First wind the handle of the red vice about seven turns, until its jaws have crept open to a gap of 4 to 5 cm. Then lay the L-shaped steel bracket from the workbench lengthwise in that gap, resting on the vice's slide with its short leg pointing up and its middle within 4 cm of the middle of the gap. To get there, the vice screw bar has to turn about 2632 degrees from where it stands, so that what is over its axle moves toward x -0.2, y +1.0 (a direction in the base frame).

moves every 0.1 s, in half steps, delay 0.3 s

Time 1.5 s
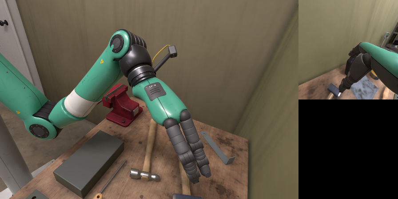C534 R526569312546587481515471405119t521486652i530630654m506630655

hold
Rt509505502i500504498m500501500
Rt546532501i502518492m500511498
Rt572569484i504529484m500528494
Rt564600459i506536476m500542485
Rt516608442i506530474m501545475
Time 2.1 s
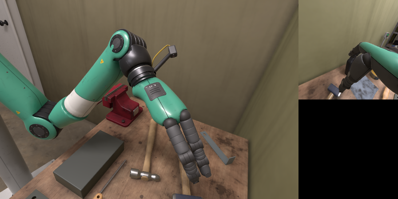C534 R526569312546587481515471405119t526489653i530631653m506631655

Rt481580452m501531478
Rt477541474i502507493m501512490
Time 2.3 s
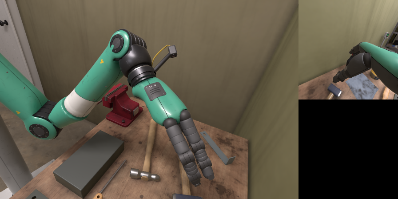C534 R526569312546587481515471405100t580529648i533651644m506649651

Ri501503497m500499501
Rt495496507i502492507m500466522
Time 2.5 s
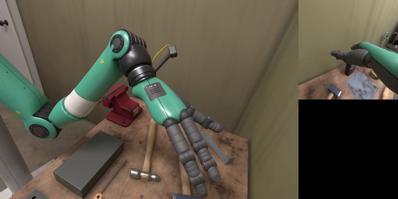C534 R526569312546587481515471405054t597600609i536669629m506679636

Rt490486517i503481515m500398517
Rt478478522i502467522m501371467
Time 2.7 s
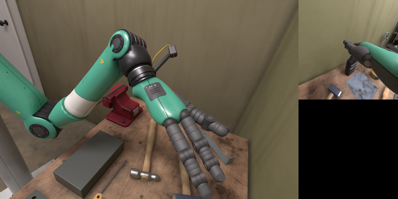C534 R526569312546587481515471405035t579624593i537672626m507686629

Rt473477516i502474516m501402433
Rt477487508i500483508
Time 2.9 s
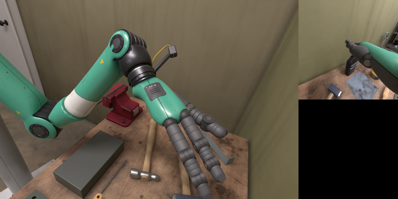C534 R526569312546587481515471405025t576622598i538668630m506667644

Rt486495500i500493503
Rt496496501m500500492
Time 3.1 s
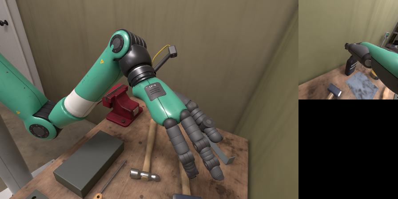C534 R526569312545587481515471405000t562608613i540648644m507565630

Rm500501494
R491502513497498500500m500501495
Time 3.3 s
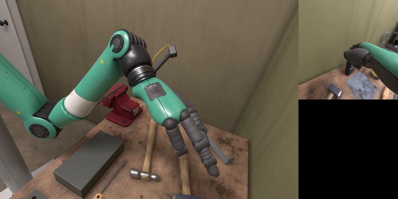C534 R526569312545587481515471405000t547599617i540638649m507549588

R478508531493494499500t500498500
R461512554490490499500
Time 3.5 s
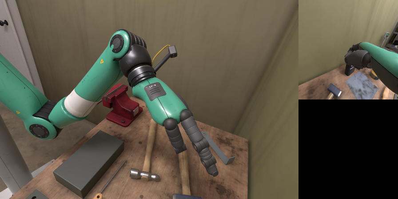C534 R526569312546587481515471405000t544599616i540636649m507549584

R448518572487486499500
R442520582483484498500
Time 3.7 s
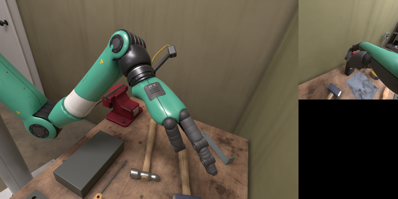C534 R524570314546587480516470406000t545597617i540636650m507550581

R441522584483484498500
R442522585484484500500
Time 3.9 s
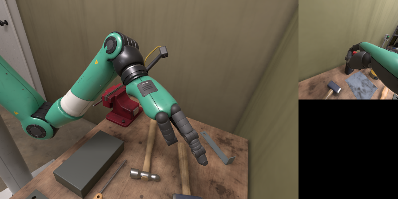C534 R520571321547585478520465408000t545596617i540636650m507550580

R442522585484484500500
R441522584484484500500
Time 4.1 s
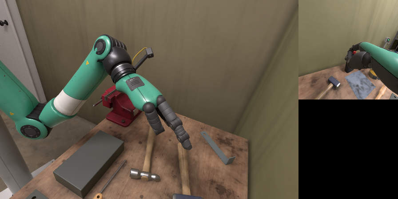C534 R513573330549583475525459412000t545596617i540636650m507550580

R441522584484484500500
R441522584483484501500
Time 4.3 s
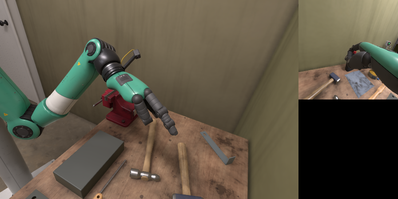C534 R507576339551581473530453417000t545596617i540636650m507550580

R441522584483484501500
R441522584484484500500
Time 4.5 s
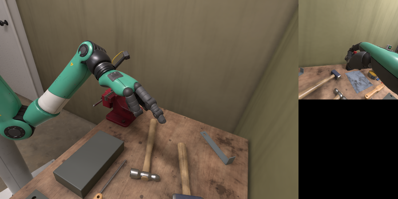C534 R500578349553579471535448422000t545596617i540636650m507550580

R441522584484484500500
R441522584484484500500
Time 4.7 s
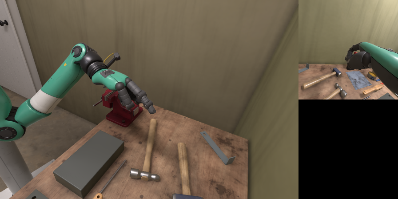C534 R493580358555577468540442428000t545596617i540636650m507550580

R442524585484484500500
R443524583484484500500
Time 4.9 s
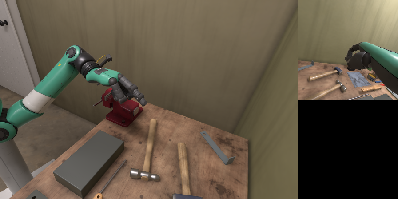C534 R487582367558575467543438435000t545596617i540636650m507550580

R442524582485484502500
R441522584485484502500
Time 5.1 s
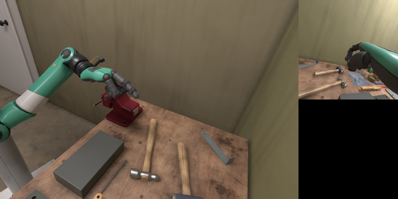C534 R480584376560572466546433442000t545596617i540636650m507550580

R442522585484484500500
R442524585484484500500
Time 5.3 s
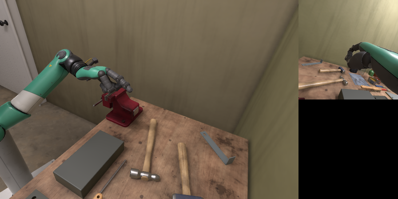C534 R474587385563569465549429449000t545596617i540636650m507550580

R441524584483484501500
R441522584483484501500
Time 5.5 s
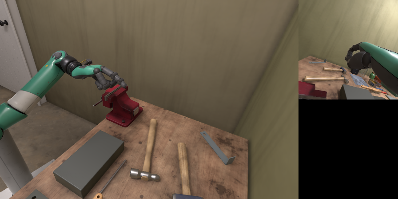C534 R467589395565567464552426457000t545596617i540636650m507550580

R441522584485484502500
R441524584485484502500
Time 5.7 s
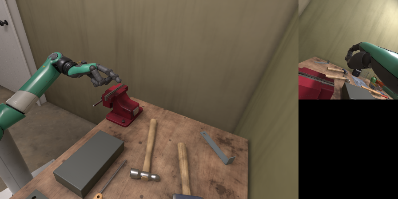C534 R461591404568564464554423465000t545596617i540636650m507550580

R442526582483484501500
R445530579483484501500
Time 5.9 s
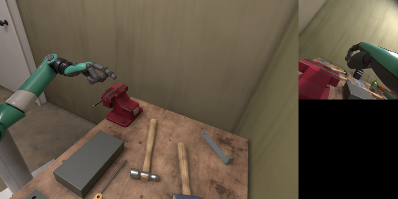C534 R454593413570561464555421474000t545596617i540636650m507550580

R447538579483482501500
R454552568482482500500
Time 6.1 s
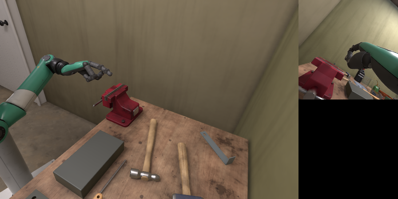C534 R448596422573559464557419483000t545596617i540636650m507550580

R464568554482482500500
R481578534486484501500
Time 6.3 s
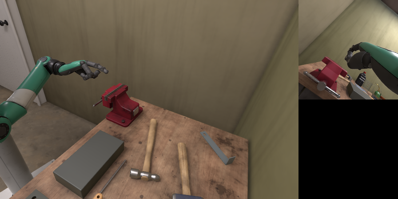C534 R442599431575556465557418492000t545596617i540636650m507550580

R498584514487486502500
R511582499489488501500
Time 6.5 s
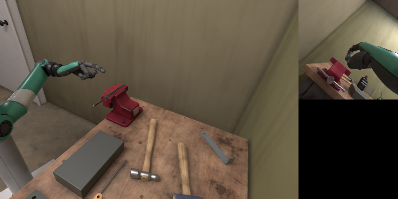C534 R437605438578553466557418502000t545596617i540636650m507550580

R519572490492492501500
R527556487496494502500
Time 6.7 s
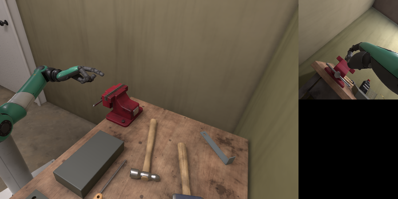C534 R436614441580551468556418510000t545596617i540636650m507550580

R536540483499496502500
R534528485
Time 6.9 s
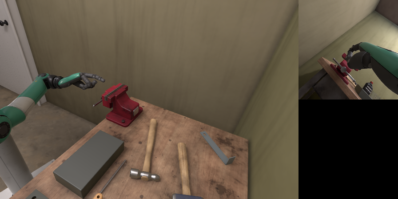C534 R437623440581549468555418516000t545596617i540636650m507550580

R529518488
R518508492
